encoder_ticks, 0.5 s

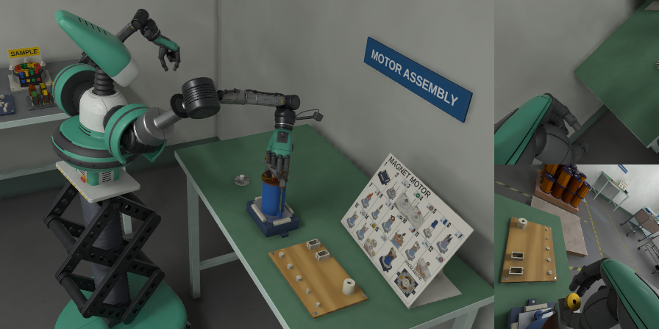R joints -11 136 -3 92 113 -99 142, 373 -527 234, -1 0 -100, -77 -64 0, 28, tips 15 25 125, 24 68 125, 6 68 126, -10 41 63, -21 39 58. L joints 83 58 -35 123 -94 101 -146, 411 184 338, -1 0 -100, -91 42 1, 8, tips 15 -31 124, 15 -63 126, 7 -44 74, -10 -40 66, -22 -39 59. Torso joints 261. Base. Camera -631 -1512 1161, 55 64 -54, 77 -64 3
1926,3595,2017,3094,3333,920,3661,28,15,25,125,24,68,125,6,68,126,-10,41,63,-21,39,58,2997,2709,1646,3448,978,3196,382,8,15,-31,124,15,-63,126,7,-44,74,-10,-40,66,-22,-39,59,261,0,0,2048

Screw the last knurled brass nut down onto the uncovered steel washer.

2293,3493,1827,3377,3009,1159,3179,27,15,26,124,24,67,126,6,68,126,-10,40,65,-21,40,58,2997,2709,1646,3449,977,3196,382,7,15,-31,124,15,-62,125,7,-44,74,-10,-40,66,-21,-39,59,261,0,0,2048
